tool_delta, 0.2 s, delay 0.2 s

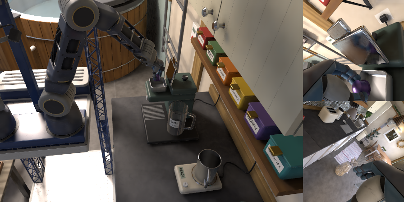R -338 380 373, 0 100 0, 15 0 -99, 81, tips 13 -10 103, 18 89 104, 3 90 105, -11 90 102. L 56 693 936, 0 100 0, -50 0 -86, 22, tips 13 -20 105, 19 -54 105, 5 -55 105, -9 -36 47. Camera 1851, 3 68 74, 100 -4 0

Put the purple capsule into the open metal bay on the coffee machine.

R500500500500500500500 L507503530500500500485t501488497i499506498m499506498r500500500
